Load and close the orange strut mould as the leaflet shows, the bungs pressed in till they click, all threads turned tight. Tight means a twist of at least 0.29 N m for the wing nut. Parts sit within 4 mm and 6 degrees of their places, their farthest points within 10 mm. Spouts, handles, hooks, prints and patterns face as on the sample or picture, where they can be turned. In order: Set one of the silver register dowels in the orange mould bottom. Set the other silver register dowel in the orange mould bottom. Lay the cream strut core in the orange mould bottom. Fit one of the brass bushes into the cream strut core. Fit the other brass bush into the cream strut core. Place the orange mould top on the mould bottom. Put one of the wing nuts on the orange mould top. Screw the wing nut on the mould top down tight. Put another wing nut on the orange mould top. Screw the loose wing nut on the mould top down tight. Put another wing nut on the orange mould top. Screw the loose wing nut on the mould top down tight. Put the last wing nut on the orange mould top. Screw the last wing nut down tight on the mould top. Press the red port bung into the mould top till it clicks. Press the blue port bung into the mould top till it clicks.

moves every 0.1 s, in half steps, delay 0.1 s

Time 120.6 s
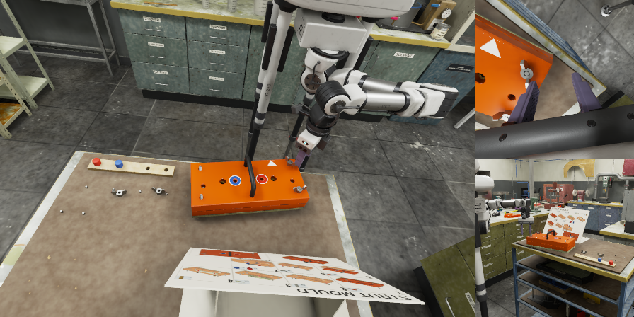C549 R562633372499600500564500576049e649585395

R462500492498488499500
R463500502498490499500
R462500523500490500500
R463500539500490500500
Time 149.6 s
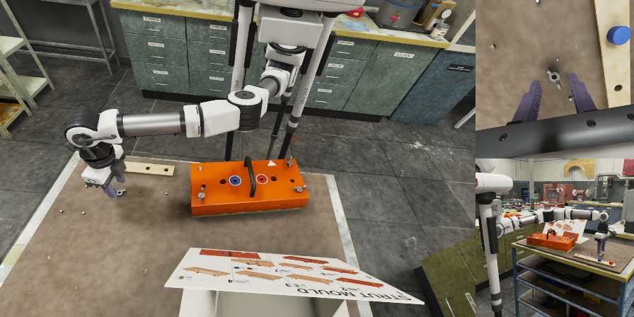C549 R425647344500600501514499599041e510592374

R501538498
R501534498
R500522500
R500508500499498502500
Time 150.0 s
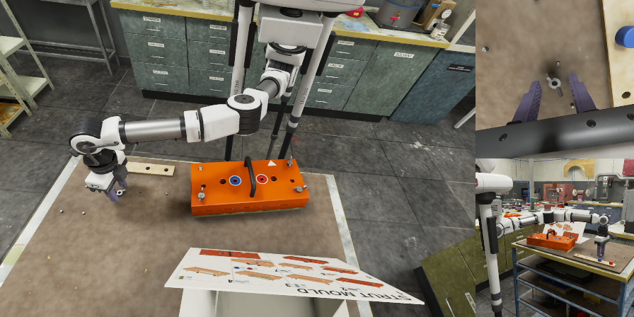C549 R425653344500600501514499599041e511594373

hold
hold
hold
R500500500500500500460
hold
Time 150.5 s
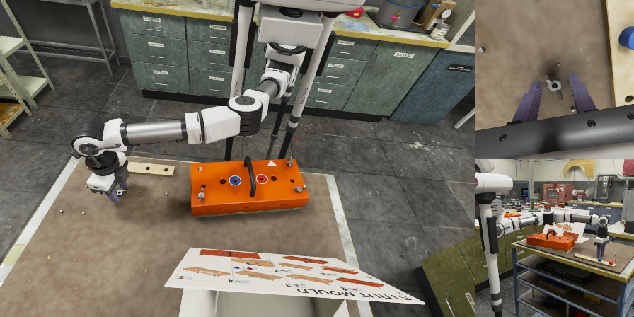C549 R425654344499600501513499599041e511595373

hold
hold
hold
hold
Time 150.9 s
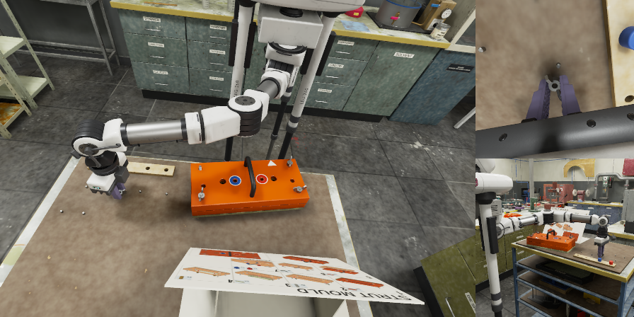C549 R425654344499600501513500599016e511595373

R500492500
R502476501
R513460504
R536448509500498500500
